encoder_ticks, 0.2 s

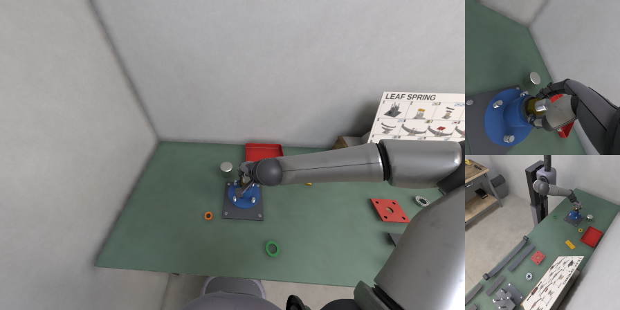R joints 130 36 46 129 62 42 -101, 434 -20 159, -1 -1 -100, 90 44 -1, 33, tips 12 17 104, 21 61 105, 6 64 105, -9 36 47. Torso joints 836. Base. Head 4 49. Camera 129 4 646, 66 5 -75, 7 -100 0
3524,2463,2569,3519,2756,2521,900,33,12,17,104,21,61,105,6,64,105,-9,36,47,836,0,0,2048,2097,2601

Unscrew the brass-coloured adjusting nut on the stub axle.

3494,2342,2640,3504,2807,2798,1303,43,12,11,104,19,69,105,5,66,105,-9,35,51,835,0,0,2048,2097,2601
